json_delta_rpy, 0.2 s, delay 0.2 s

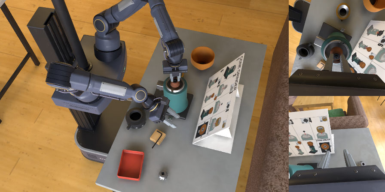R 549 -278 268, 69 -2 -72, -3 -100 0, 40. L 494 -39 242, 0 0 -100, 95 30 0, 20. Base. Camera 714 -918 1503, -22 50 -84, 96 28 -9

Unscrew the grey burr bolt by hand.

{"left": {"position": {"x": 0.8, "y": 0.4, "z": 0.2}, "rotation": {"roll": 0.0, "pitch": 0.1, "yaw": -22.8}}}
